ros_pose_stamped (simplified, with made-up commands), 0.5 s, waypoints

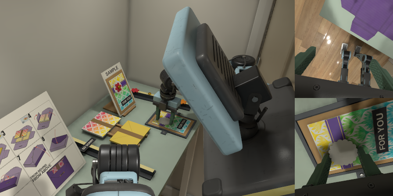R 334 -498 23, 1 -1 -100, -94 33 -1, 55. L 382 202 208, 0 0 -100, 0 -100 0, 110. Base. Camera 299 577 795, 9 -84 -53, -99 -15 6
right_pose: {position: {x: 0.3343, y: -0.4984, z: 0.0225}, orientation: {x: -0.580, y: 0.815, z: -0.006, w: 0.002}}
right_gripper: {position: 0.0548}
left_pose: {position: {x: 0.3824, y: 0.2018, z: 0.2083}, orientation: {x: 1.000, y: 0.001, z: 0.000, w: 0.000}}
left_gripper: {position: 0.1100}
base: {forward: 0.0000, left: 0.0000, turn_left: 0.000}

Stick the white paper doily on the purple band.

right_pose: {position: {x: 0.3334, y: -0.4981, z: 0.0221}, orientation: {x: -0.583, y: 0.812, z: -0.005, w: 0.001}}
right_gripper: {position: 0.0656}
left_pose: {position: {x: 0.3825, y: 0.2014, z: 0.2076}, orientation: {x: 1.000, y: 0.001, z: 0.002, w: 0.000}}
base: {forward: 0.0004, left: 0.0002, turn_left: 0.000}
